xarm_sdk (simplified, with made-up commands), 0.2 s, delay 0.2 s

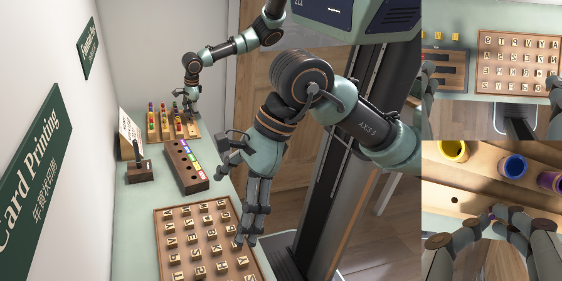R 330 -461 46, 4 -9 -99, 25 -96 10, 1, tips 0 -10 146, 12 9 147, -12 8 147. L 402 265 268, 37 0 -93, 0 -100 0, 126, tips 0 75 145, 12 -74 147, -12 -74 147. Base. Camera 527 576 625, -22 -80 -56, -96 27 0
right.set_servo_cartesian([329.9, -460.9, 46.4, 174.2, -1.0, 14.9])
right.set_gripper_position(7)
right.move_thumb(0.0, -9.8, 145.9)
right.move_index(11.5, 9.2, 147.4)
right.move_middle(-11.5, 7.5, 146.7)
left.set_servo_cartesian([402.3, 264.9, 268.1, 179.9, -21.8, -0.1])
left.set_gripper_position(850)
left.move_thumb(0.0, 75.1, 145.4)
left.move_index(11.5, -74.1, 146.5)
left.move_middle(-11.5, -74.1, 146.5)
base.move(0.0, 0.0, 0.0)

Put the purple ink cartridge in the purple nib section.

right.set_servo_cartesian([337.1, -461.2, 91.3, 174.2, -1.0, 14.9])
right.set_gripper_position(0)
right.move_thumb(0.0, 1.5, 140.8)
right.move_index(11.5, -1.3, 143.0)
right.move_middle(-11.5, 0.7, 143.5)
left.set_servo_cartesian([402.4, 264.8, 268.1, 179.9, -21.8, -0.1])
base.move(0.1, 0.0, 0.0)
